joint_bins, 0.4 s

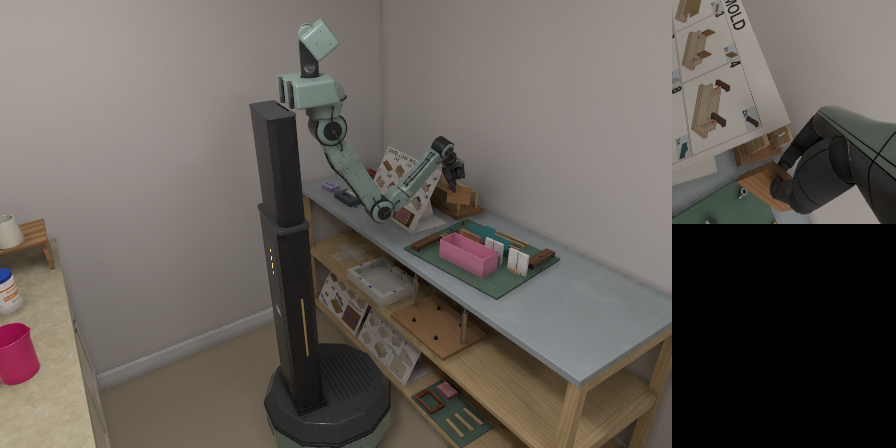R joints 6 23 111 21 -97 -42, 663 21 205, 18 -13 -98, 75 67 5, 0, tips 19 41 148, 22 66 150, 8 54 76, -14 52 67. Torso joints 711. Base. Camera -575 -1562 1080, 35 81 -47, 91 -42 -5

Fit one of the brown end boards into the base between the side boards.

122 166 71 165 124 74 0 128 128 128 128 128 128 128 128 128 128 128 128 128 128 128 128
